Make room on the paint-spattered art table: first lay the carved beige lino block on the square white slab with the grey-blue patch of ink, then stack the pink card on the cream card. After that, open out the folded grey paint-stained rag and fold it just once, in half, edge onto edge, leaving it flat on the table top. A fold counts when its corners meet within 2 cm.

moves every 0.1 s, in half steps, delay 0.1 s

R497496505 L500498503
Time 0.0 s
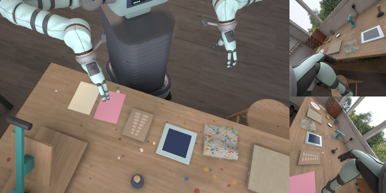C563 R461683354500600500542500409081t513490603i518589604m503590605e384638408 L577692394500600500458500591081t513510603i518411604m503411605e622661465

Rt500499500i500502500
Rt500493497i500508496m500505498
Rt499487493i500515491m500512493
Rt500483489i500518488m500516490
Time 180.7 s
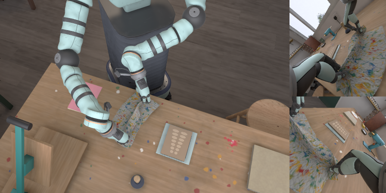C563 R475736322485599507589517458000t522535605i514542605m504536603e423692390 L499733365507599488452514587000t516468604i518454605m503456604e547671426

R500496503 Lt497516500i500484500m500484501
Lt497518501i500482500m500483501
Li500488500
Lt500506500i500495500
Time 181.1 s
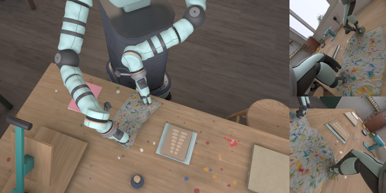C563 R475736322485599507589517458000t522535605i514542605m504536603e424692390 L499733365507599488453514587030t513482604i518439605m503440605e547671426

hold
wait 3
L503496502
L504496501
L504498501
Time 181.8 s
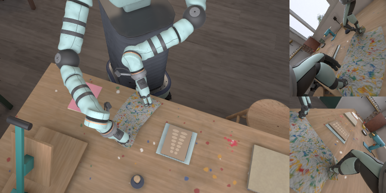C563 R475736322485599507589517458000t522535605i514542605m504536603e424692390 L499733365507599488452514587036t513485604i518436605m503436606e548671426

L506498499
L506498499
L506496499
L507498497
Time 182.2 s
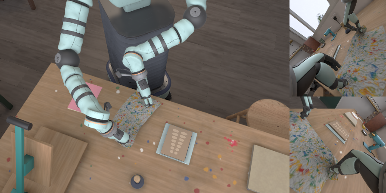C563 R475736322485599507589517458000t522535605i514542605m504536603e424691390 L500733364507599488452514587036t513485604i518436605m503436606e548671426

L507498497
L506498499
L507498497
L507498497
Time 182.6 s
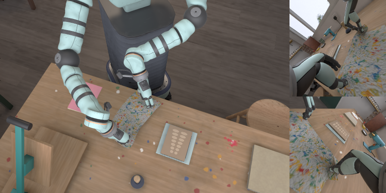C563 R475736322485599507589517458000t522535605i514542605m504536603e424691390 L501733363507599488452514587036t513485604i518436605m503436606e548671426

L507498497
L507494497
L506488499502500501500
L506480499505500503500e503484495
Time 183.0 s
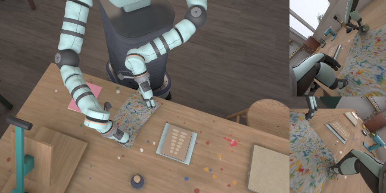C563 R475736322485599507589517458000t522535605i514542605m504536603e424692390 L502733362507599488452514587036t513485604i518436605m503436606e549671426

L507472497507500505500
L506468499507500505500
L506470499508500503500
L504476498
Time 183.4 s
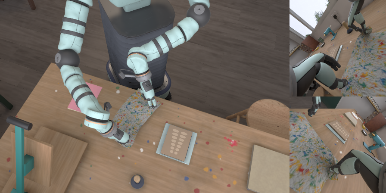C563 R475736322485599507589517458000t522535605i514542605m504536603e424691390 L503728361504600493452508587036t513485604i518436605m503436606e551666425

L502482501502500501500
L500490503502500501500
hold
hold
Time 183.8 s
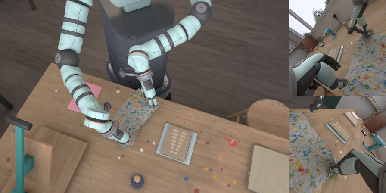C563 R475736322485599507589517458000t522535605i514542605m504536603e424691390 L503725361503600495452506588036t513485604i518436605m503436606e552666425

R502498501
R503502502t493519492
R504504501t492511496i503494498m500506502
R506502499t491494499i503505500m499518503
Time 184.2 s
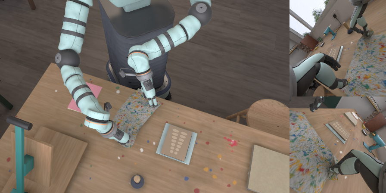C563 R475737322485599507589517458000t522535605i514542605m504536603e424692390 L503725361503600495452505588036t513485604i518436605m503436606e552666425

R507500500t490482499i503519500m500522502
Rt489480499i502520499m500521501
Rt494484499i501517499
R502496501t498493500i500507500
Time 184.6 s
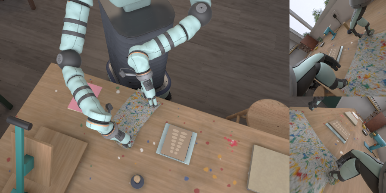C563 R476738321485599507589517458021t514522605i517556606m504556605e425692389 L503726361503600495452505588036t513485604i518436605m503436606e552666425

R502498501
R503498502i500499500
R504496501
R507496497498500499500t500501500
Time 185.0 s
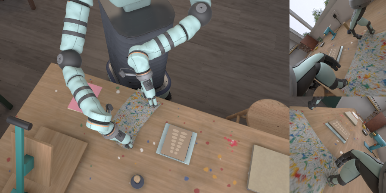C563 R477738321485599507589517458035t512515605i518563605m504563606e426692389 L503725361503600495452505588036t513485604i518436605m503436606e552666425

R511496495498500496500
R513496495496500495500
R513496495496500495500
R513494495497500493500
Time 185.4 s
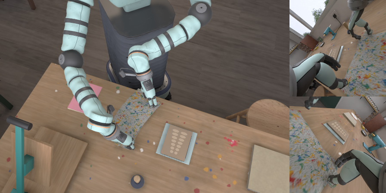C563 R479738320487599506590514458034t512516605i518562605m504563606e428692389 L503725361503600495452505588036t513485604i518436605m503436606e552666425

R513490495497502493500
R512484496497502493500
R508474499496504492500
R504466501496506492500
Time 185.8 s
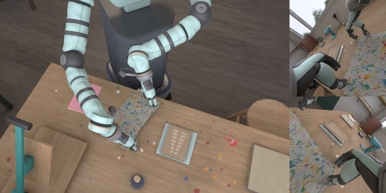C563 R481737318492600504590509457034t512516605i518562605m504563606e429691388 L503726361503600495452505588036t513485604i518436605m503436606e552666425

R502460501496506492500
R502458501496506492500
R500468503496506495500
R500480503498504496500
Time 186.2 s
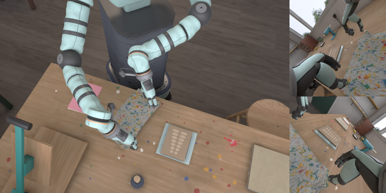C563 R482729317499600501588502453034t512516605i518562605m504563606e426691389 L503725361503600495452505588036t513485604i518436605m503436606e552666425

R500488503
hold
hold
R499496504500502503500t500498500i500503501m500502500
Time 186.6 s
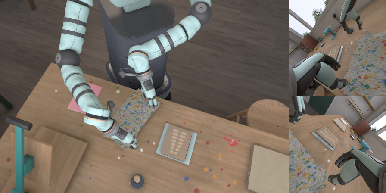C563 R482727317500600500587500451034t512516605i518562605m504563606e425691389 L503726361503600495452505588036t513485604i518436605m503436606e552666425

R498498506502502504500t500492500i500508501m500508500
R497502508503504507500t500487500i500513500m500513500
R496504509506506509500
R494506513506508512500
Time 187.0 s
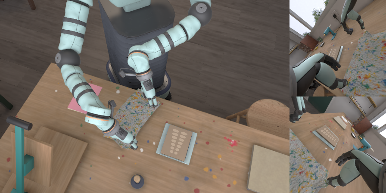C563 R481728318496600503586504449052t512507605i518572606m504572606e424691389 L503725361503600495452505588036t513485604i518436605m503436606e552666425

R494506513508508513500
R494508513508508513500
R495508514508508513500
R495506514509508511500
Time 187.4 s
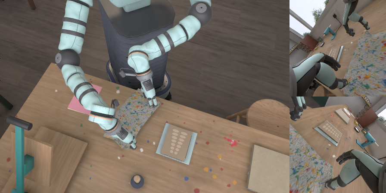C563 R480730321487599509582516444060t512503605i518576605m504576606e425690388 L503725361503600495452505588036t513485604i518436605m503436606e552666425

R494506513508508510500
R495508511505506511500
R496510509506506509500
R498512506504504505500
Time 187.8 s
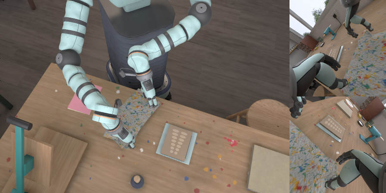C563 R478733323480597515577525441061t512503605i518576605m504576606e426689388 L503725361503600495452505588036t513485604i518436605m503436606e552666425

R499514504
R499516504502500501500
R499514504
R502508504
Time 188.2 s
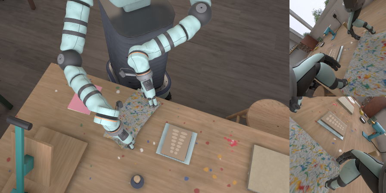C563 R478737323479596518576528441061t512503605i518576605m504576606e427690388 L503725361503600495452505588036t513485604i518436605m503436606e552666425

R503504502
R500500500
R495498497
R490498490
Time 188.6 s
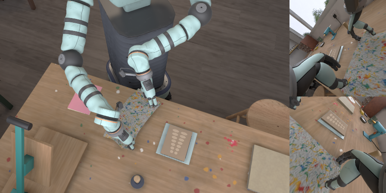C563 R477738323479596517576527441060t512503605i518575605m504575605e427690388 L503725361503600495452506588036t513485604i518436605m503436606e552666425

R487498484
R485498483
R485498483m499501500
R485498483
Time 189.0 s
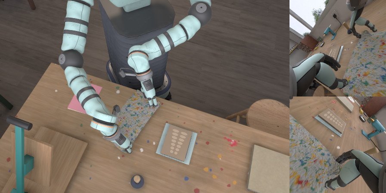C563 R475738319479596517576527441060t512503605i518575605m504575605e428689387 L503725361503600495452506588036t513485604i518436605m503436606e552666425

R484498481
R485498480m500502500
R485498480
R484498481
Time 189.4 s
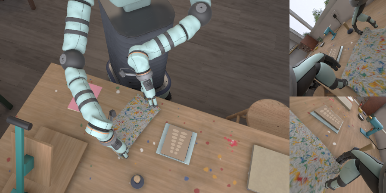C563 R472738314479596518576527441060t512503605i518575605m503575605e431687385 L503725361503600495452506588036t513485604i518436605m503436606e552666425

R485498483
R485498483
R487498484499500502500
R490498490
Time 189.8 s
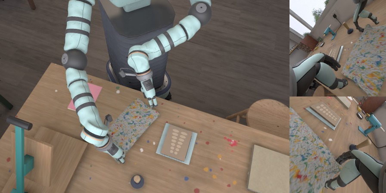C563 R468738310479596517576527441060t512503605i518575605m504576605e434683383 L503725361503600495452506588036t513485604i518436605m503436606e552666425

R493498495i499501500
R496492499m499501500
R499484502
R500472503
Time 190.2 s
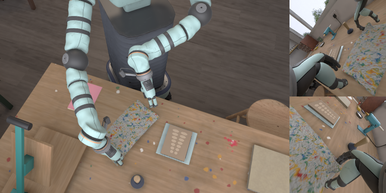C563 R467737308478596517576528441061t512503605i517576605m503577605e435681382 L503726361503600496452505588036t513485604i518436605m503436606e552666425

R502462504i501500500m500499500 L502496504
R501458506m501499500
R501460506
R500468503
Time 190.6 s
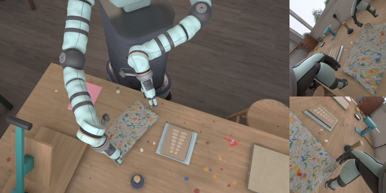C563 R467729308478596517576528441061t512503605i518576605m503576605e432680381 L503725361503600495452506588036t513485604i518436605m503436606e552666425

R500478503
hold
hold
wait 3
R501494506
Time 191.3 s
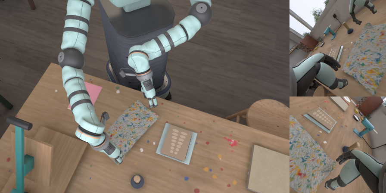C563 R467727308478596517576528441061t512503605i518576605m504576605e432679381 L503726361503600495452505588036t513485604i518436605m503436606e552666425

hold
hold
hold
R499498504497502498500t500504500i500495500m500495500
R498500506495502494500t500509500
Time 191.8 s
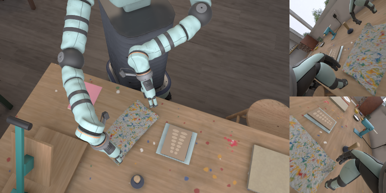C563 R467727308478596517576528441061t512503605i518576605m504576605e432679381 L503726361503600495452505588036t513485604i518436605m503436606e552666425

R496502509494504491500i500495500m500495500
R496506509491506489500t500503500i500495500m500495500
R496508509489506488500t500503500i500495500m500495500
R496506512489504488500i500498500m500499500
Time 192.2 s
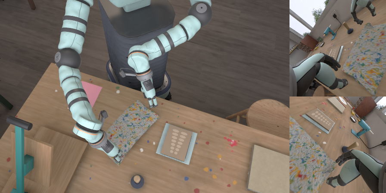C563 R467728309485598513575519437047t512510605i518570605m504570605e427683384 L503726361503600495452505588036t513485604i518436605m503436606e552666425

R498506510489504488500t501500500i500498500m500498500
R496506509489506488500t501502500i500497500
R496508509491506489500t501508499i500493500m500496500
R499510509491504492500t500502500i500498500m500499500
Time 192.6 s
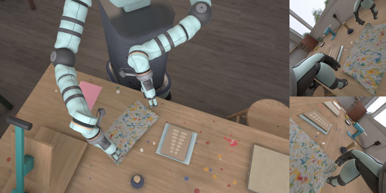C563 R466731310495600505574507433043t513511605i518567605m504567605e420689389 L503726361503600495452505588036t513485604i518436605m503436606e552666425

R501512506493502495500t500499500i500502500
R500514503
R502516501m500501500
R503518502
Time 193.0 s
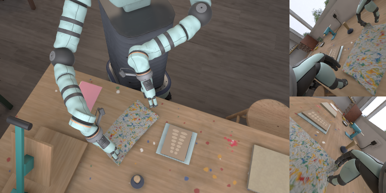C563 R466734311499600500573501431040t513513605i518566605m504566605e419692392 L503725361503600495452505588036t513485604i518436605m503436606e552666425

R503516502
R502514501
R502512501
R502508501t500497500i500502500m500502500
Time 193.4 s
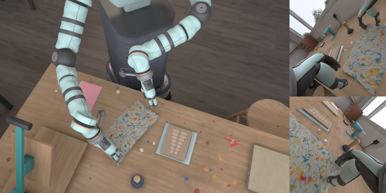C563 R466739310499600501573501431041t513513605i518566605m504566605e420693392 L503726361503600495452505588036t513485604i518436605m503436606e552666425

R502502501t500492500i500508500m500508500
R503500502500500500500t500486500i500515500m500515500
R504500501t500485499i500516499m500516500
R504500498t500487498i500514498m499513499
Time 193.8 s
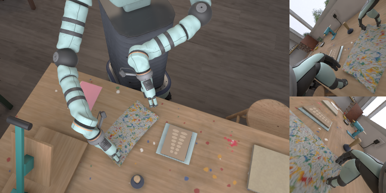C563 R466740310499600500573501431053t513507605i518572606m504573605e421693392 L503725361503600495452506588036t513485604i518436605m503436606e552666425

R505500496t500491498m499509499
R506498499i500501500
R504498501t500502500i500496501
R506498499t500508502i500493502m500498501
